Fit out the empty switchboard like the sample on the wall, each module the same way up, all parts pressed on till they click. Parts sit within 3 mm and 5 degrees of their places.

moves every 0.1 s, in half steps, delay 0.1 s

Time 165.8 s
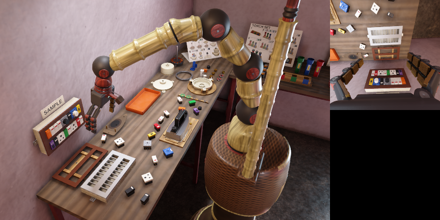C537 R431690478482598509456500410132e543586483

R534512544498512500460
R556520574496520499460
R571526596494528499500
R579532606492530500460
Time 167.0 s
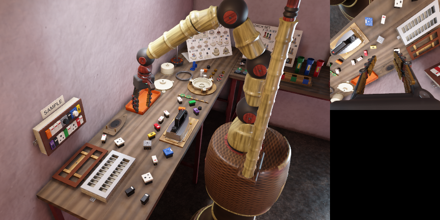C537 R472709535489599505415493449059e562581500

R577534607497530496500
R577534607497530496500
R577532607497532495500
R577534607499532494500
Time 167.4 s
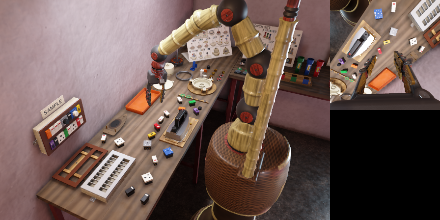C537 R488717558492600503405493469059e563582508

R577534607499530496500
R577534607499530496500
R577532607499530494500
R577532607499530494500
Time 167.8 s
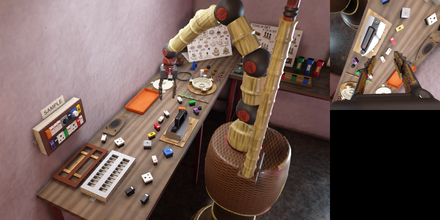C537 R504725580495600501400495492059e563586519

R575534607499532496500
R575540605499530496500
R571550598501528494500
R554574575501522496500
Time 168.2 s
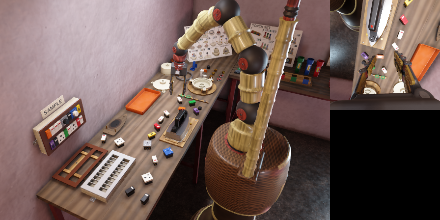C537 R521734603498600499401498515059e564592535

R534596548502514498500
R517600525504508497500
R506586511
R500560502
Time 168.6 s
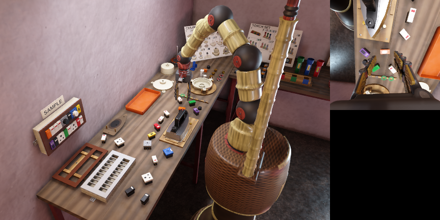C537 R528754613500600499403500525059e562603550

R500536498
R498514498
hold
R500498498500500500500
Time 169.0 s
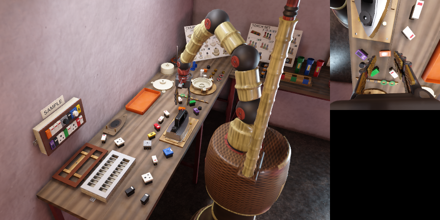C537 R528761613500600500403500525059e559609554

hold
R500500498
R500518498
R499538496
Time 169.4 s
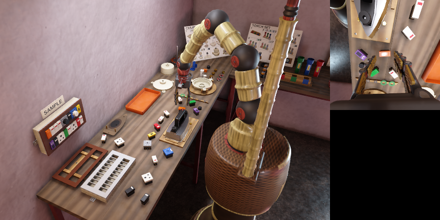C537 R527762613500600500403500525059e559609555

R499544496
R498532498500500500475
R500518498
R501506496
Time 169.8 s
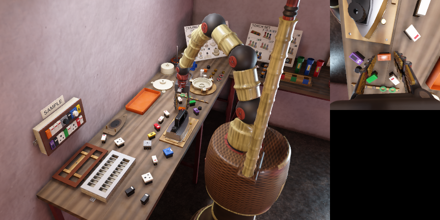C537 R527771613500600499403500525059e557615558

hold
R502496498
hold
hold
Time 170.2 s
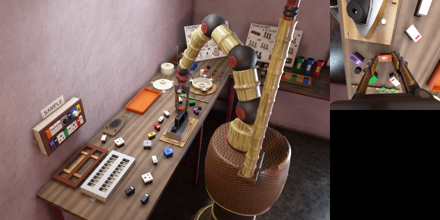C537 R527771613500600500403500525044e556615559

hold
hold
hold
hold
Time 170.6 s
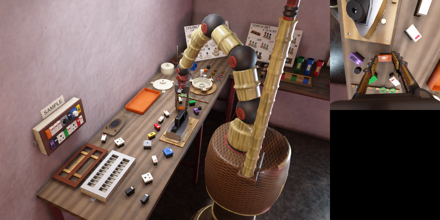C537 R527771613500600500403500525043e556615559

R501494496
hold
R501494496
hold
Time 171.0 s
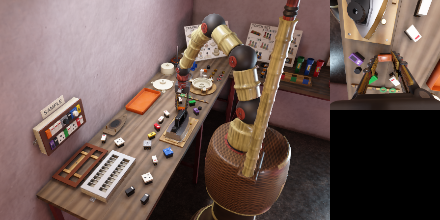C537 R527771613500600500403500525043e556615559

hold
R502470498
R502438498
R502400498
R500376492
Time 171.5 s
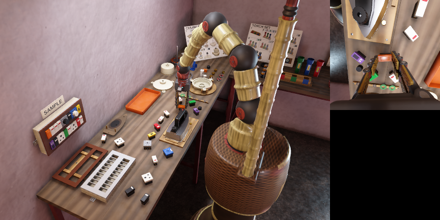C537 R527765613500600500403500525043e558611556

R495366487500502500500
R488370480
R471394459
R454422436498502498500
